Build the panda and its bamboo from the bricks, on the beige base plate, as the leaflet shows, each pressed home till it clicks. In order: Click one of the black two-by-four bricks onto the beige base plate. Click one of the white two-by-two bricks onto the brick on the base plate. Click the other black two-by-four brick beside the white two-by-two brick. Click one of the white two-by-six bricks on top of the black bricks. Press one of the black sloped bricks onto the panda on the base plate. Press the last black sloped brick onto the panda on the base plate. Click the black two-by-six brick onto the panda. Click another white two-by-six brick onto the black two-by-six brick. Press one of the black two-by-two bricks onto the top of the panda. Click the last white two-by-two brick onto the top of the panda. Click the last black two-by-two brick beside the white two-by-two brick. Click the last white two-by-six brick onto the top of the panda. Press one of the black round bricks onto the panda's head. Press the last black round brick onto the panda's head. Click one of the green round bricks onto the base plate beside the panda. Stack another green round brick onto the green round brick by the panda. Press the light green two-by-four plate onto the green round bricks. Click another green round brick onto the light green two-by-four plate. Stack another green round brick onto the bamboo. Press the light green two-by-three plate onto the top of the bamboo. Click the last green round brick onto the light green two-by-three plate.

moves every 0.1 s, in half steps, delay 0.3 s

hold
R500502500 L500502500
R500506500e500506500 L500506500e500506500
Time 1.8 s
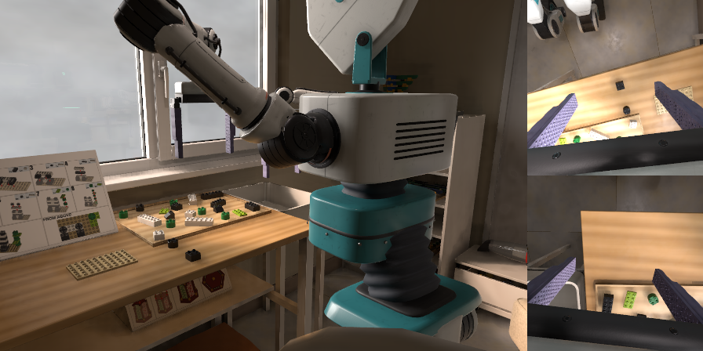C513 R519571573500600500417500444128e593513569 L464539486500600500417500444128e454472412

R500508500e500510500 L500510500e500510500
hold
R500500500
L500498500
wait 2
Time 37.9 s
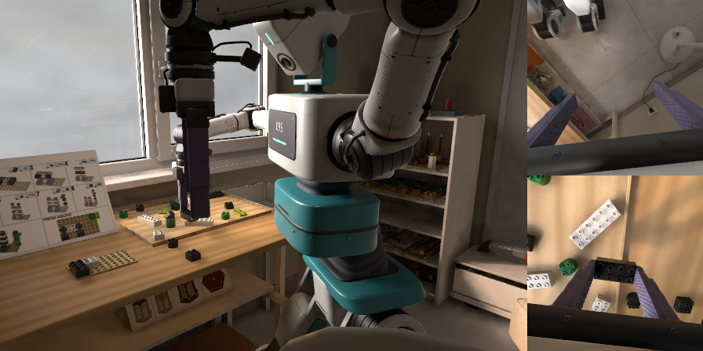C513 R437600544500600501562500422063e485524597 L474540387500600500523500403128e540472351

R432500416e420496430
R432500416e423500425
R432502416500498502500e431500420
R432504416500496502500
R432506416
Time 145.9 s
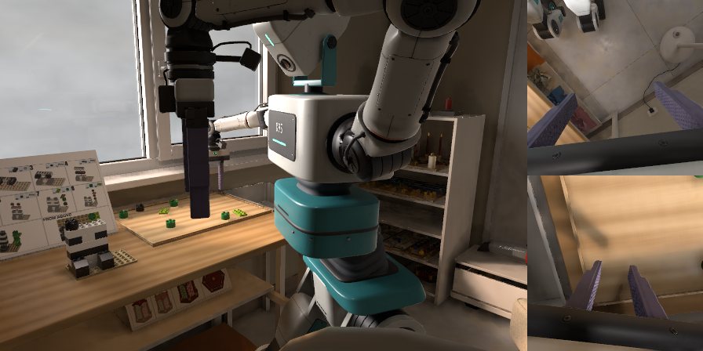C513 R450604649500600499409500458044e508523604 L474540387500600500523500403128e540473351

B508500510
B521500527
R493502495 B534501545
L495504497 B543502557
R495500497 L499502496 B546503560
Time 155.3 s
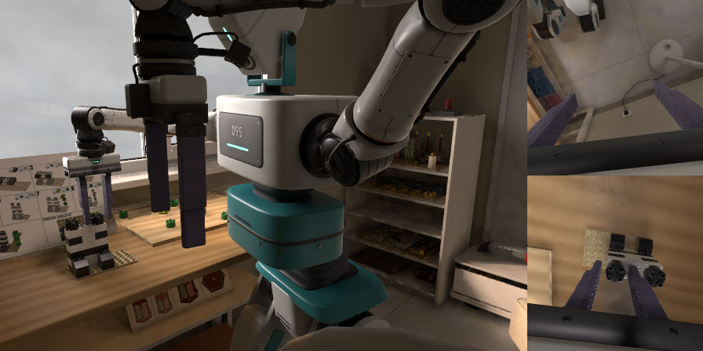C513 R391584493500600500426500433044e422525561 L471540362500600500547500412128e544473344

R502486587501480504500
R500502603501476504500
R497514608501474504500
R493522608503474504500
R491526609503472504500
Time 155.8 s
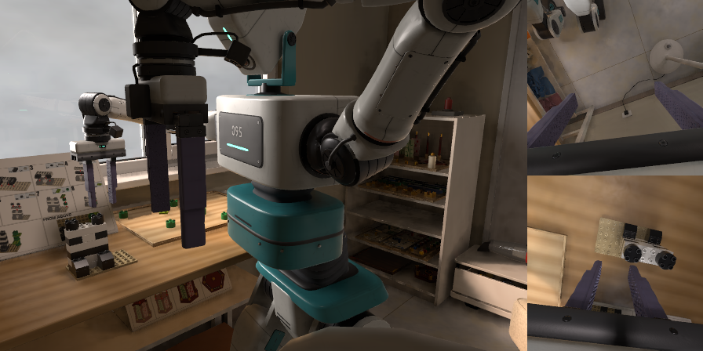C513 R391576508498600500434498425044e435523572 L471540362500600500547500412128e544473344

R487528607503472504500
R484528606503474506500e559502525
R480530604503474506500e549502517
R476532603503472504500e538498512
R476534603503472504500
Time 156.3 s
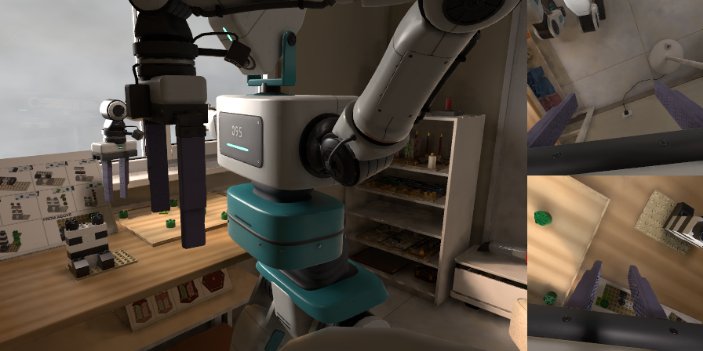C513 R388582538494600500455497411044e455521582 L471540362500600500547500412128e544473344

R472536602503474506500
R469538600505474505500
R465540597505472505500
R462542591505472505500
R466544578505474505500
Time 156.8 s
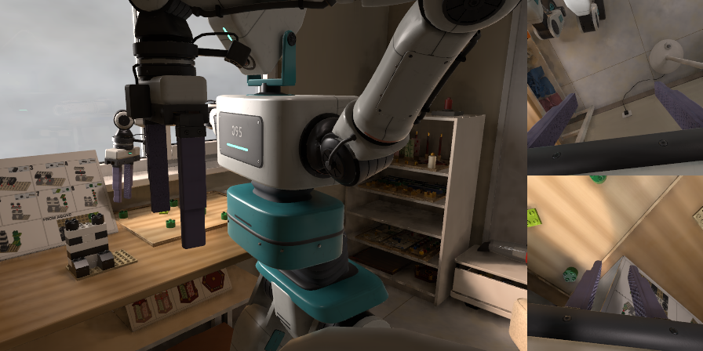C513 R382592566491600499479497402044e461520584 L471540362500600500547500412128e544473344

R471542561505478505500
R481536535503486506500
R490530514503492504500
R494516503
hold
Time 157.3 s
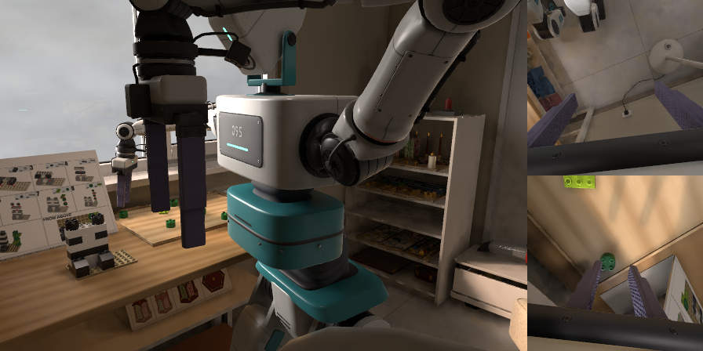C513 R373603587487599499502499400044e456521582 L471540362500600500547500412128e544473344

R500500500
hold
R500502500
R500512500
R500522500
R500528500
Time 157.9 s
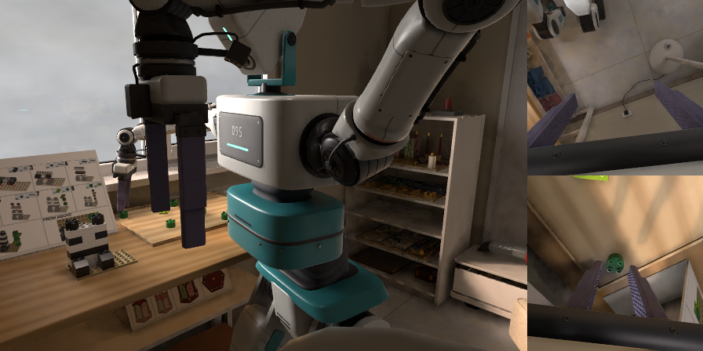C513 R373606588486599500504500400044e455521582 L471540362500600500547500412128e544473344

R500528500
R500518500
R500506500
hold
R500500498500502500460
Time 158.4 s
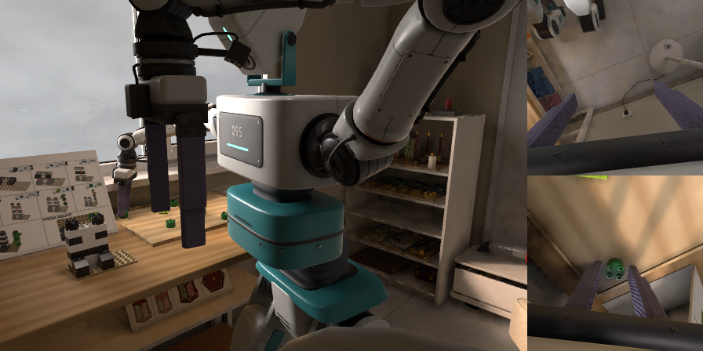C513 R373612588486599500504500400044e453522581 L471540362500600500547500412128e544473344

R500500500500502500460
R500500500500500500460
R500500500500498500469
hold
hold
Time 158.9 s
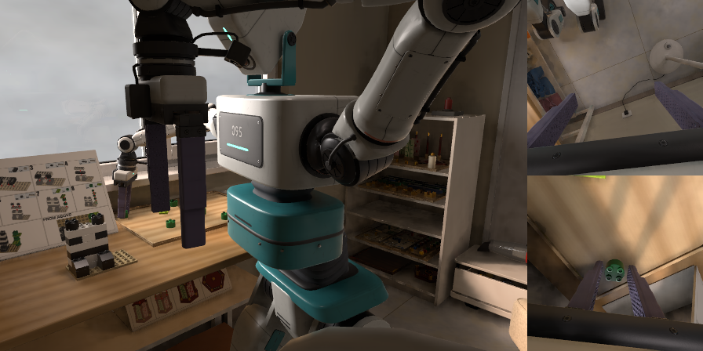C513 R373612588486599500503500400031e453522581 L471540362500600500547500412128e544473344

hold
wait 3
R502482498
R505466493e517502507
R518460473500492500500e530500509
R534466446498484498500e540496512
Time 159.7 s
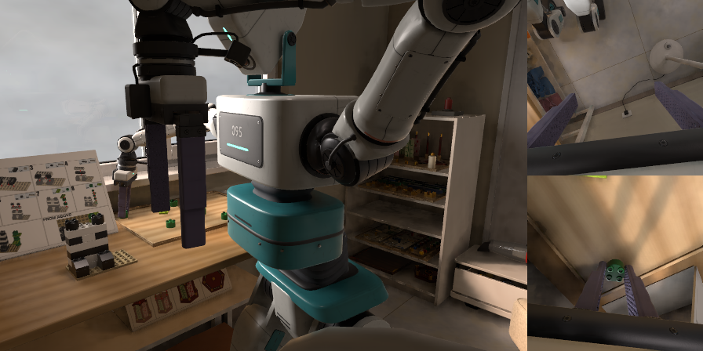C513 R373611588486599500504500400030e454522582 L471540362500600500547500412128e544473344

R545474426500478498500e544494511
R549480411500474500500e542492510
R548484405498474498500e533494507
R543490402498474498500e519496503
R539494399498474498500e506498501
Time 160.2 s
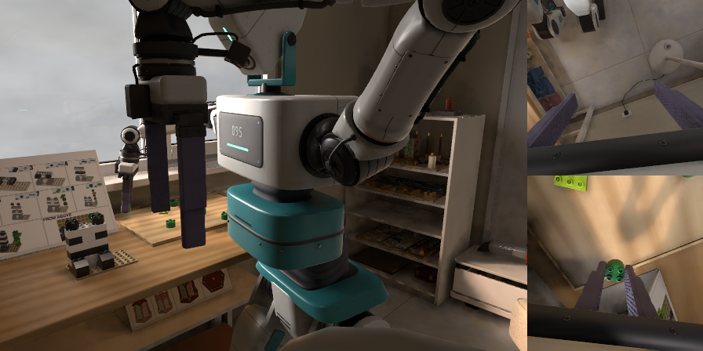C513 R382602573486599498519501402030e464521585 L471540362500600500547500412128e544473344

R536494397498474498500e496498499
R532496396498474498500e483500497
R528500394500474498500e469508495
R522500393500474498500
R518502394498474500500
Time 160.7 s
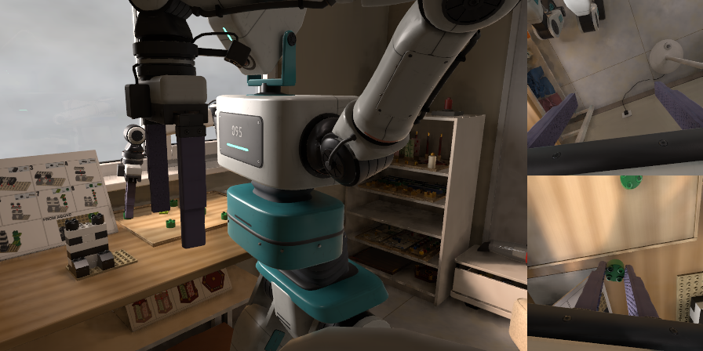C513 R392600545487599494542500409030e466520585 L471540362500600500547500412128e544473344

R514510397498474500500
R509514401498476500500
R506524422500482498500
R502534449500488500500
R500536476498494500500
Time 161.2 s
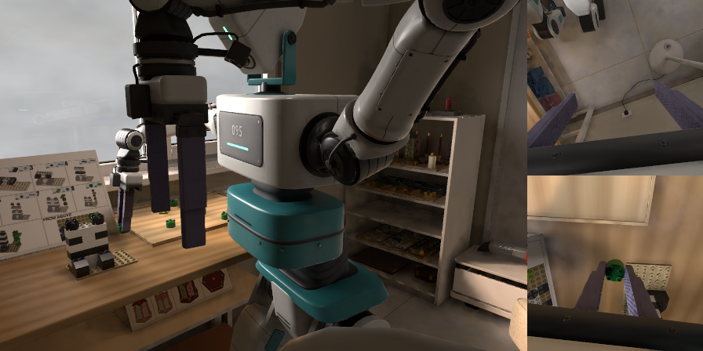C513 R397602517489599492563500422030e450522580 L471540362500600500547500412128e544472344

R501530494
R500516500
hold
hold
R500504500
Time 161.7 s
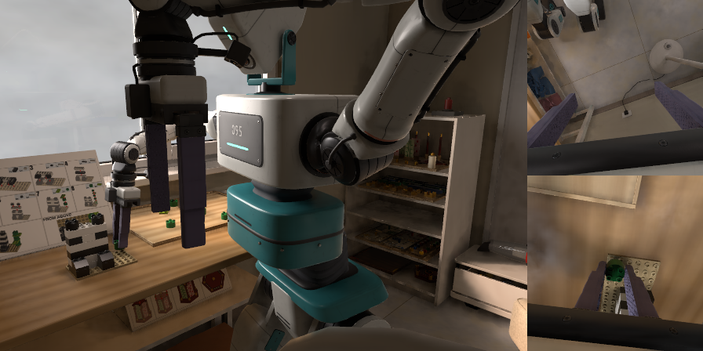C513 R397610510490599490567500426030e443523577 L471540362500600500547500412128e544472344

R500510500
R500512500
R500514498
R500518498
R502524500
R502524500500500500500
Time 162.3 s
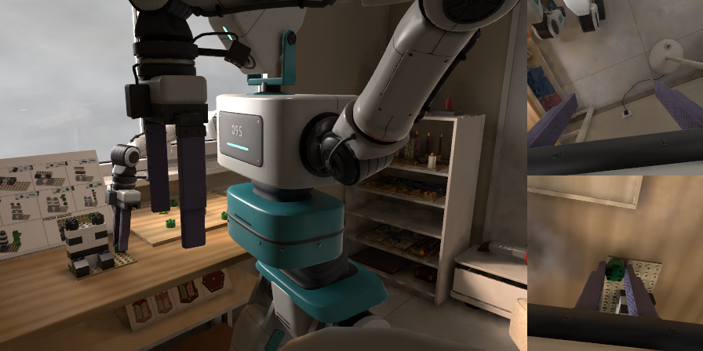C513 R397612510490599491567500426030e443524577 L471540362500600500547500412128e544472344

hold
hold
R502510500
R502502500500500498514
R502500500
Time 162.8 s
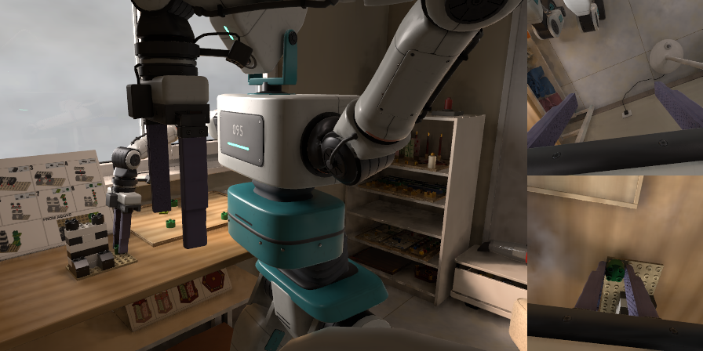C513 R397613510489599491567501426030e442524577 L472540362500600500547500412128e544472344

hold
hold
hold
hold
R500482502
R501464508
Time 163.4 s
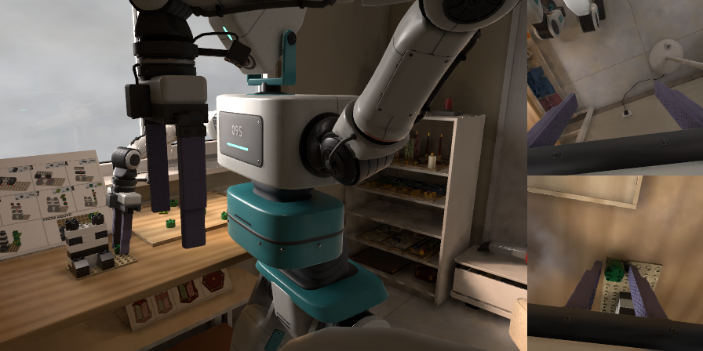C513 R397613510490599491567500426044e443524577 L471540362500600500547500412128e544473344

R503460532502494500500
R508466562504488499500
R510474588504484499500e576488531
R512480603504482499500e586494529
R515486609504482497500e582490521
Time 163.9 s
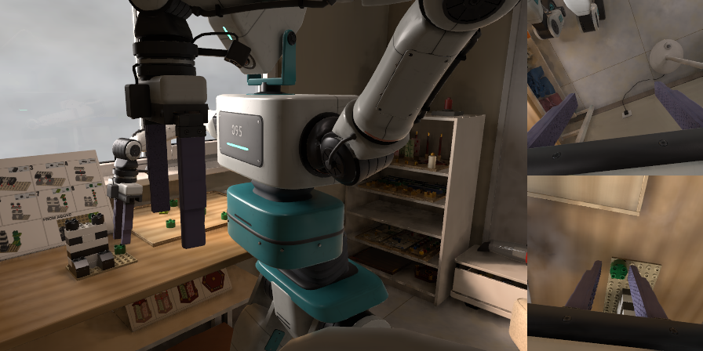C513 R398605517490599492570501428044e450521580 L471540362500600500547500412128e544472344

R514490611504482497500e573486515
R514492611504482499500e568488509
R513494609504480499500e557488505
R514494611506480499500e549490502
R514494611506482497500e541498502
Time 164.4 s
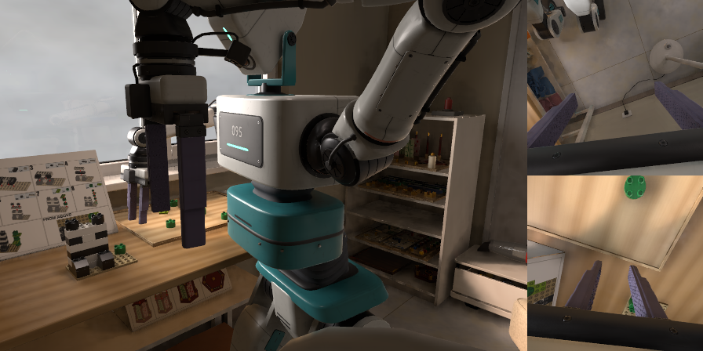C513 R402601546492599493581502441044e472518586 L471540362500600500547500412128e544473344

R514496611504482497500
R514498611504480497500
R514498611506480497500
R514500611506482499500
R514500611506482499500
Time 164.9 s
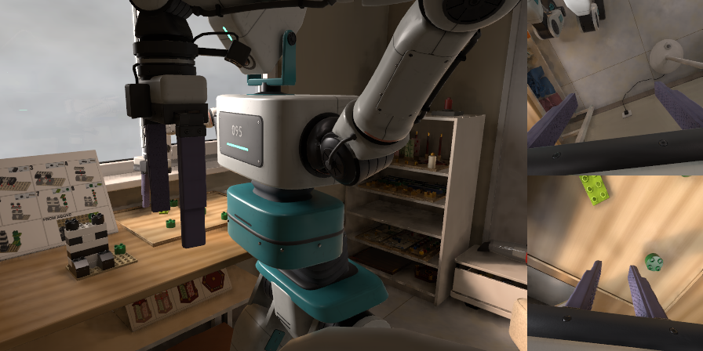C513 R405600576495600494590502457044e482517586 L471540362500600500547500412128e544473344

R513502609506480497500e492512501
R513506609506480497500
R511510608506480497500
R511514595506482497500
R508518578506484499500
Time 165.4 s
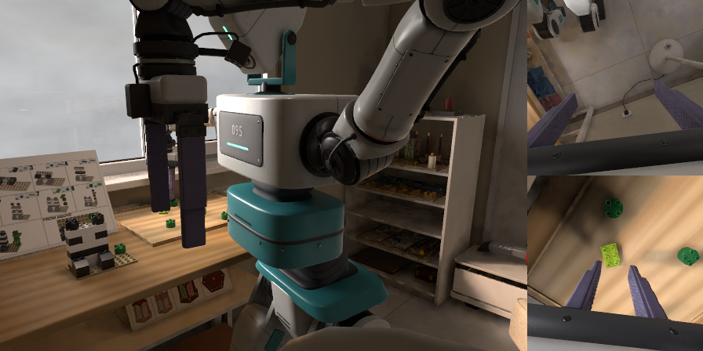C513 R409600607498600497597501474044e481519586 L471540362500600500547500412128e544472344

R506524550504490499500
R501524522
R497514509502498500500
R498504502
hold
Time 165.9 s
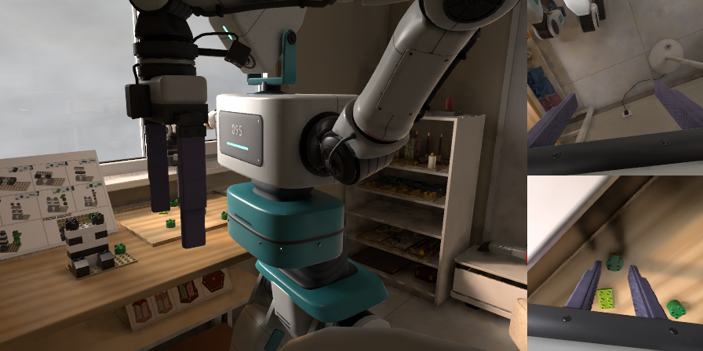C513 R412605624500600499599500485044e474521586 L471540362500600500547500412128e544472344

hold
R500512498
R500524498
R498530498
R500528500
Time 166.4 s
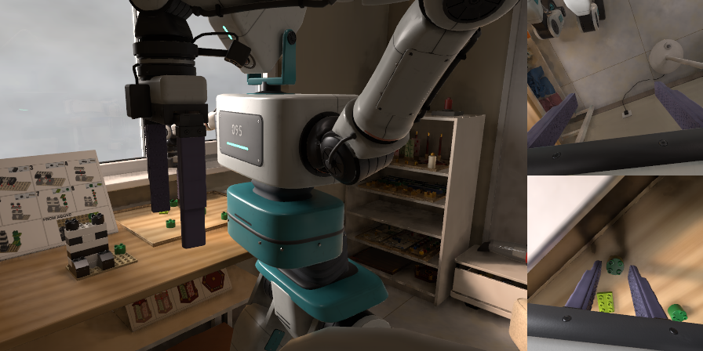C513 R412607624500600500599500486044e473522586 L471540362500600500547500412128e544472344

R500518500
hold
hold
R500500500500500500460
R500500500500500500460
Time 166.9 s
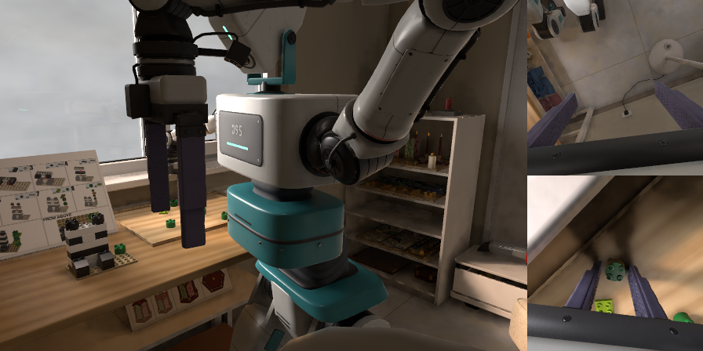C513 R411612624500600500599500486044e472523586 L471540362500600500547500412128e544472344

R500500500500500500460
hold
hold
R500500500500500500490
R500500500500500500490
R500500500500500500490
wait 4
R500484498
R499468492500498500500
R497462468500492500500
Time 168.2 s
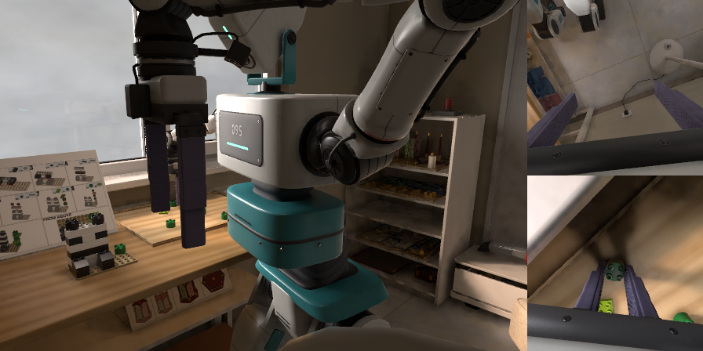C513 R411612624500600500599500486030e472523586 L471540362500600500547500412128e544472344

R493466440500486500500
R491472416500482500500
R489478403500478500500
R488482397498478500500
R488486397498478498500e506496499
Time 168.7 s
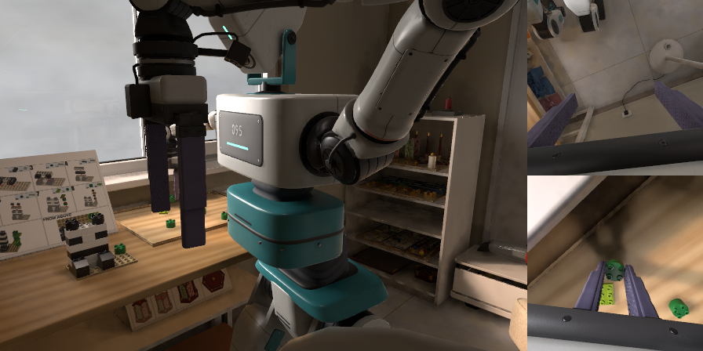C513 R410604615500600501600500493030e478519586 L471540362500600500547500412128e544472344

R487488395498478498500e500504500
R485488395498478500500
R485490395498478500500
R487492395498476498500
R487492395498476498500
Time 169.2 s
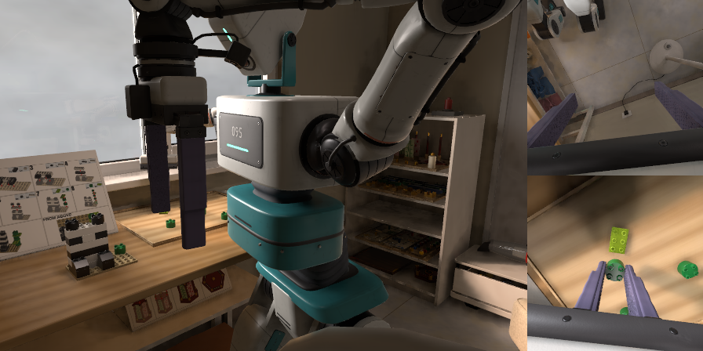C513 R407600587500600501599500514030e480517586 L471540362500600500547500412128e544473344

R488492397498478500500
R488494397498478500500
R485494395498478500500e446512494
R485496395500478500500e436518490
R485496395500476500500
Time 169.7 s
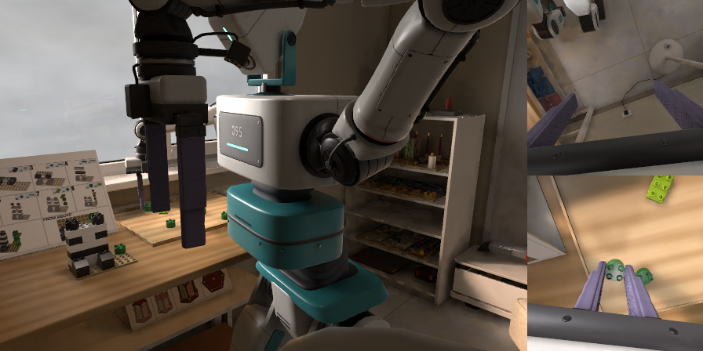C513 R403598558499600501594500535030e471517585 L471540362500600500547500412128e544473344

R488498397500476498500
R488502397498478498500
R488506397498478500500
R489512405498478500500
R490520427498484500500
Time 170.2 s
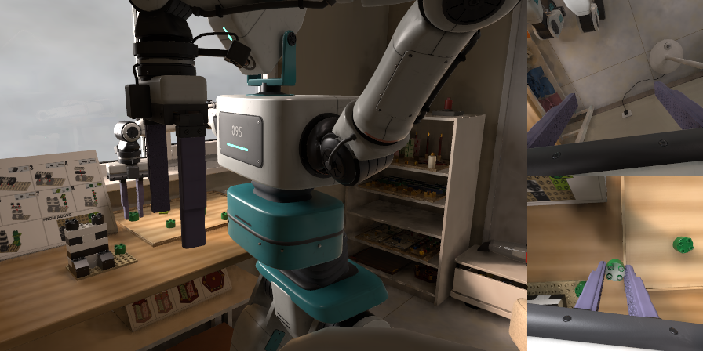C513 R399597530500600501584499554030e451521581 L471540362500600500547500412128e544473344

R493528453498490500500
R497532478
R499530494500498502500
R500516500
hold
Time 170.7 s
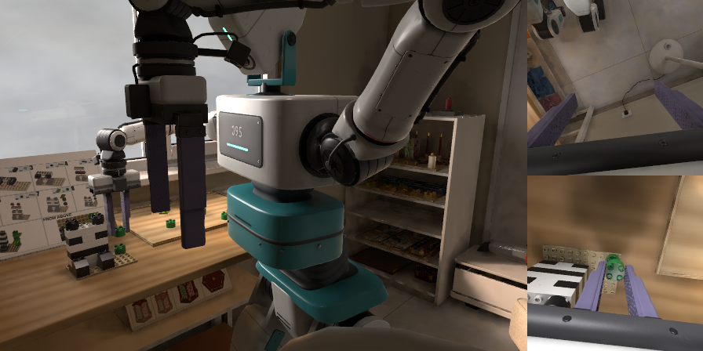C513 R397602510501600500575500566030e436525573 L471540362500600500547500412128e544473344

hold
R500500500
R500502500
R500504500
R502508500
R502510500
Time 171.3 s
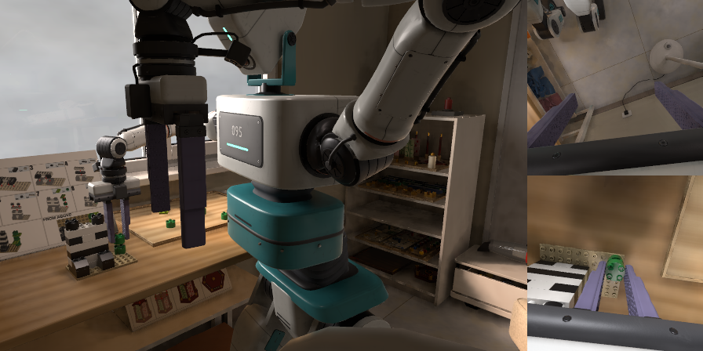C513 R397605510499600500574500567030e436525573 L471540362500600500547500412128e544473344

R500512500
R500518500
R500524500
R500522500
R502518500500500498500
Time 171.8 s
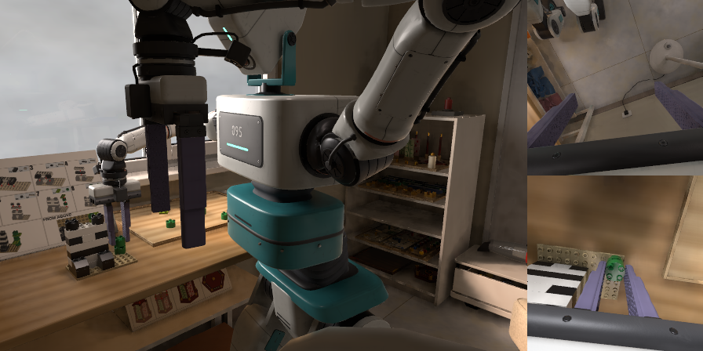C513 R397607510500600500574500567030e436525573 L471540362500600500547500412128e544473344

hold
hold
R502508500
R502502500500500498514
R502500500
hold
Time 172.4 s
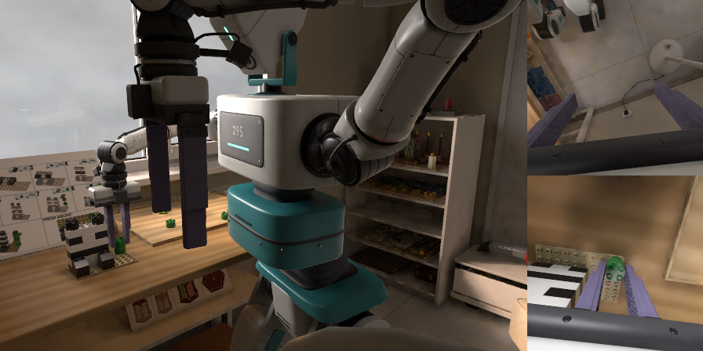C513 R397608510499600500574500567030e436526572 L472540362500600500547500412128e544473344

hold
hold
hold
hold
hold
R498482500
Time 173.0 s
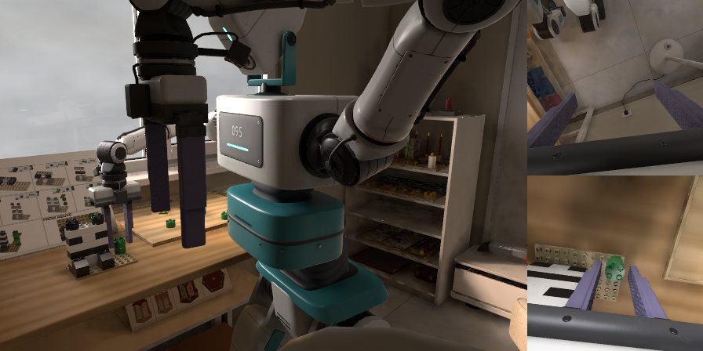C513 R397608510500600500574500567044e436526572 L471540362500600500547500412128e544473344

R501462504
R510450523
R519448544500498500500
R529460568
R538474585500498500500e592482542
R541486591500496500500e601490539
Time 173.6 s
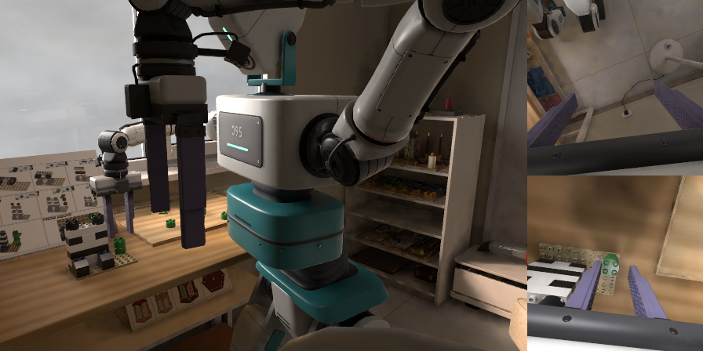C513 R399598515500600500574500567044e442523576 L471540362500600500547500412128e544473344

R541494593e604488530
R541500595500498498500e598484519
R541504595502496498500e597482513
R541508593e592486506
R541510593502498500500e589490500
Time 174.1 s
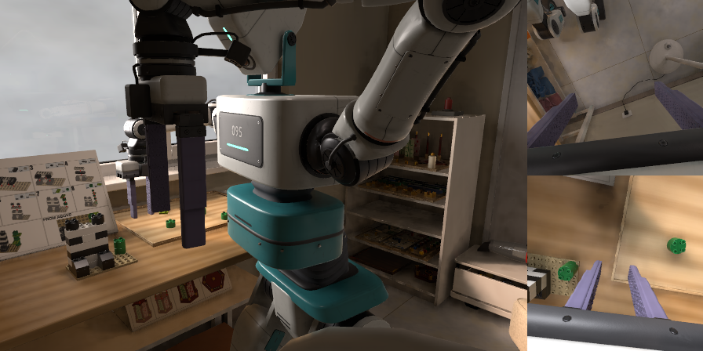C513 R410595539500600500572500569044e469519585 L471540362500600500547500412128e544473344

R539514593500498500500
R538520589500496500500
R532524574
R525528557502498500500
R514528534
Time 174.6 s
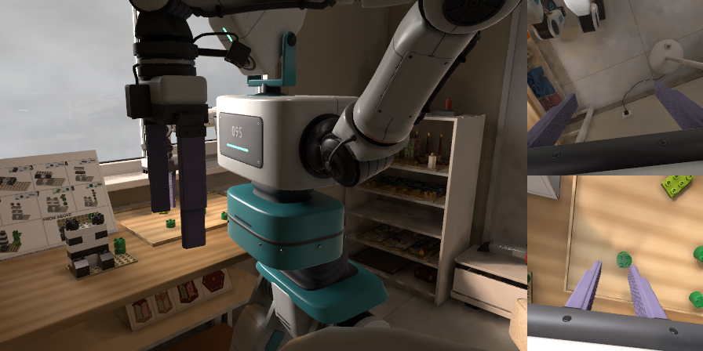C513 R421598564500600499570501571044e492516585 L471540362500600500547500412128e544473344

R506524513e500506500
R501514504e502510502
Re498504500
hold
R500500498
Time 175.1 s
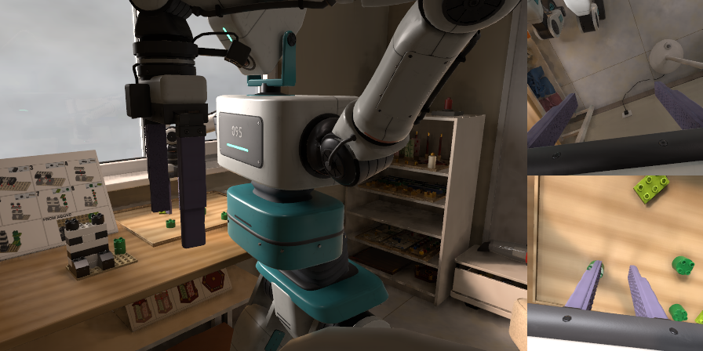C513 R425604572500600500569500572044e496516584 L471540362500600500547500412128e544473344

B499500499
B493500490
B484500473
R505500503 B473501456
L501498504 B466502444
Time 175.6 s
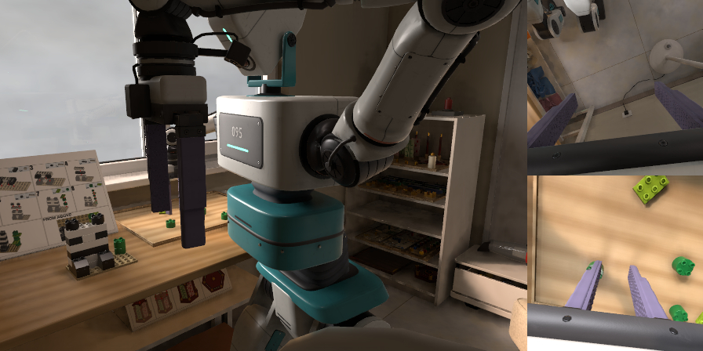C513 R426605574500600500570500571044e498516585 L471540363500600500546500411128e544473344

B463502440
B466502444
R500500500 B472501454
B482501470
R498500498 B493500488
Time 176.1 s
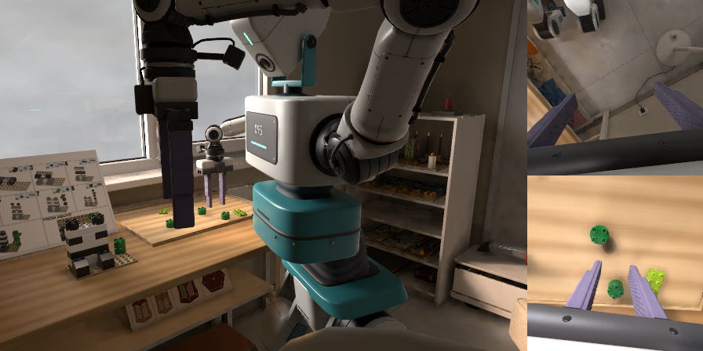C513 R467605597500600500583500556044e539516593 L469540381500600500528500404128e536473348

R493500497 L499502496
hold
hold
hold
hold
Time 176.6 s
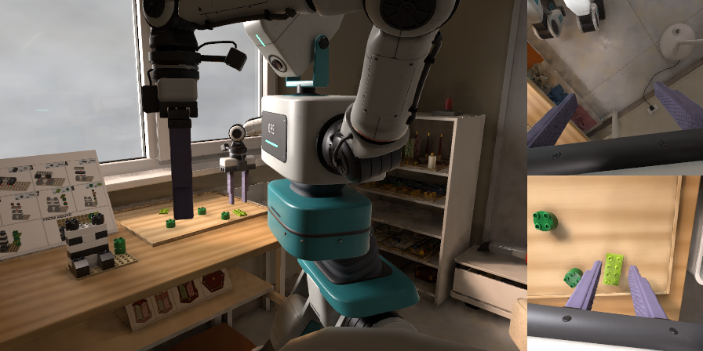C513 R477605601500600500586500551044e550516594 L469540386500600500523500403128e535473349

hold
R500522500
R500542498
R498542498
R498530500
R500518500
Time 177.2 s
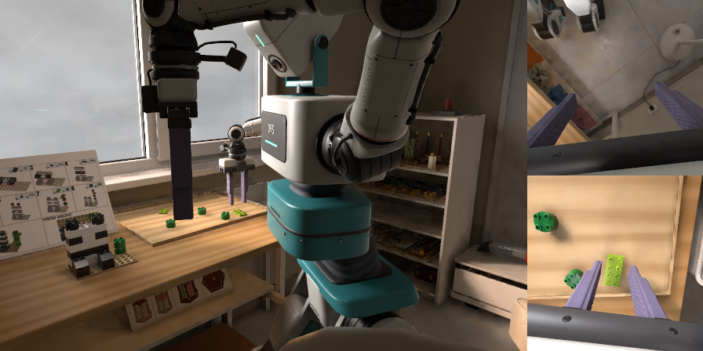C513 R478608601500600500586500551044e548517595 L469540386500600500523500403128e535473349

R500510500
hold
hold
R500500500500500500460
R500500500500500500460
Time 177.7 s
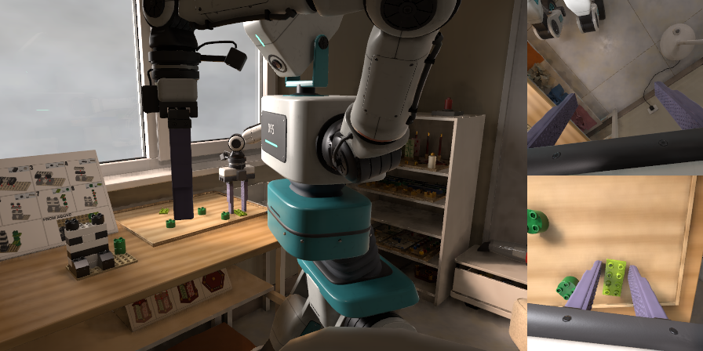C513 R478614601500600500586500551044e547517596 L469540386500600500523500403128e535473349

R500500500500500500460
R500500500500500500466
hold
hold
hold
hold
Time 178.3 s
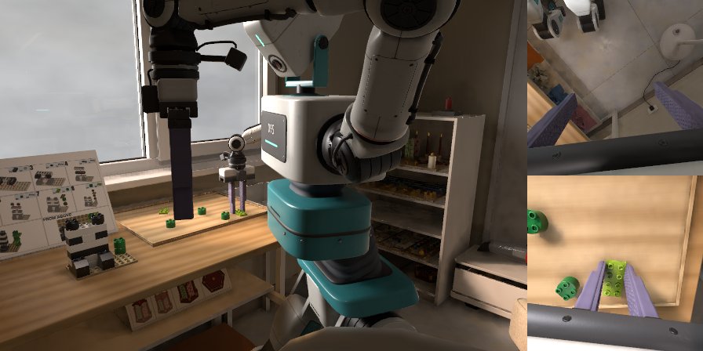C513 R478614601500600500586500551031e547517596 L469540386500600500523500403128e535473349

hold
hold
R498500500
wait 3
R498482498
R493466493e508500497
R477460471500498500500e492502503
R456464450500496500500e470504513
R441470432500496498500e445504523
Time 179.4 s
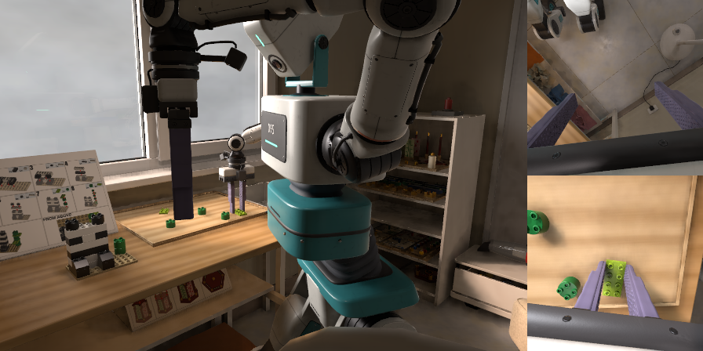C513 R477611601500600500586500551031e547517595 L469540386500600500523500403128e535473349

R433474423500496498500e427508526
R429478420500494500500e419512525
R428482418e410516520
R426484417498496500500e403514515
R428486416498494500500e394516507
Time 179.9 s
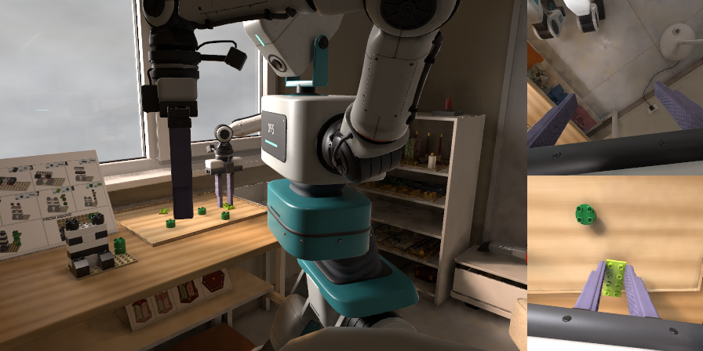C513 R463603585500600501584499554031e532519601 L469540386500600500523500403128e534473349

R428486418
R426486418500496502500
R426488418500494502500
R428488418500494500500
R428488418498494500500
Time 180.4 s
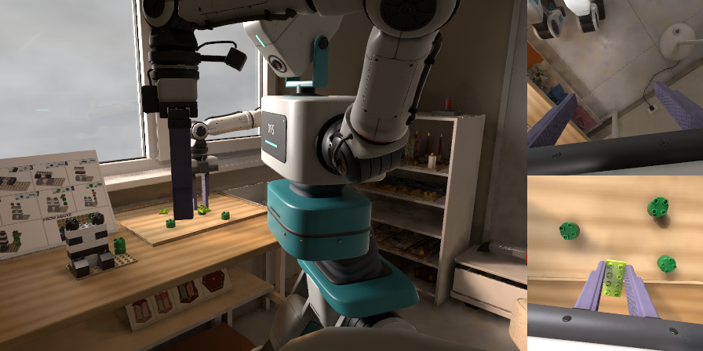C513 R443598562500600500582500558031e503523602 L469540386500600500523500403128e535473349

R426490418
R426492418500496502500e403502451
R426492417500494502500e408498442
R426492417500494502500e412504433
R428496418500496502500e422506431
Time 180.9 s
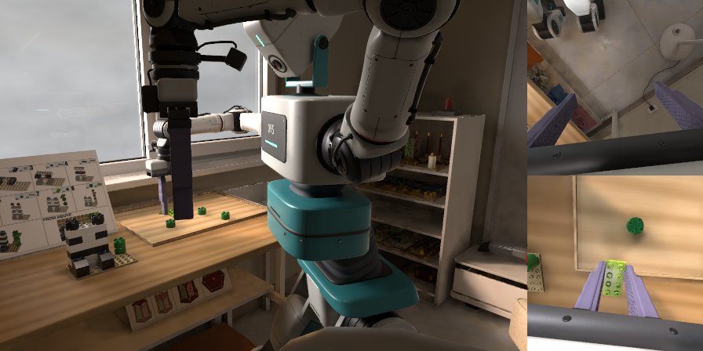C513 R423595540501600500579499562031e473526591 L469540386500600500523500403128e535473349

R428502418498496502500
R431506422498494502500
R446516440
R464526461500498502500
R481532483
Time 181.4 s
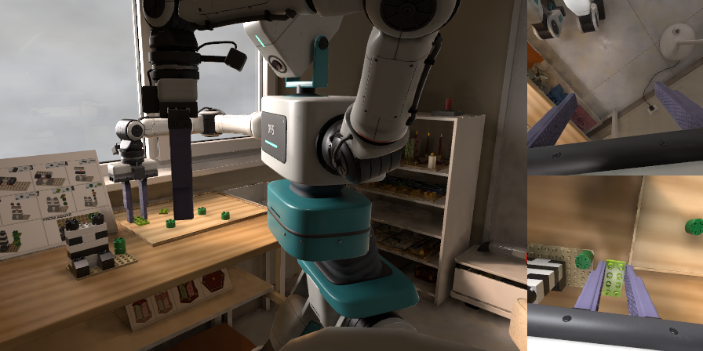C513 R403594517501600500576499565031e452527571 L469540386500600500523500403128e535473350

R495532495
R500520500
hold
hold
hold
